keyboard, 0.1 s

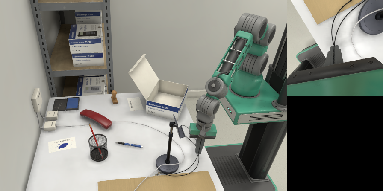R 277 897 843, 0 100 0, -100 0 7, 2. Camera 936, 1 58 82, 100 -3 0

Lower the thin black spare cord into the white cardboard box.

> r23 x1
